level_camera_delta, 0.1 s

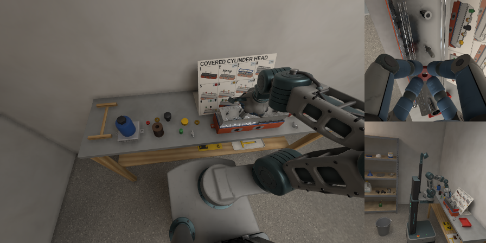R 303 520 390, 17 93 32, 68 -34 64, 16, tips 0 -18 156, 17 0 156, 0 17 155, -18 0 156. Base. Head -10 58. Camera 696, 0 85 53, 100 0 0

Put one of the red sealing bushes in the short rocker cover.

R555497509488493500485t500503499i494500497m500495498r506500497 B500500500
